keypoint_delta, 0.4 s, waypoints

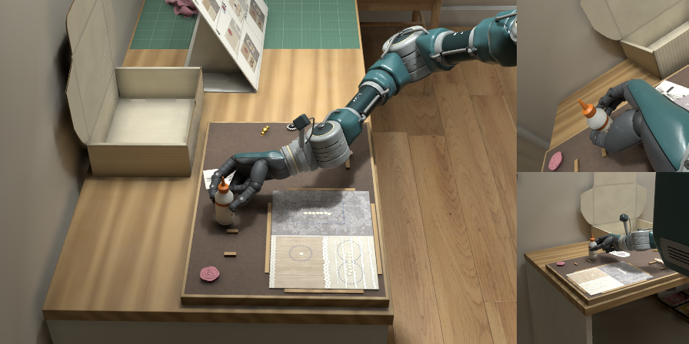R -87 973 1107, -56 39 -73, -80 -1 61, 28, tips 15 24 124, 24 67 125, 6 68 125, -10 42 56, -22 42 51. Base. Camera 1833, -2 63 77, 100 3 0

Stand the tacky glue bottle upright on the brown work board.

R500511503488499509511500491t501515497i499492498m500493498r500500501l500500500
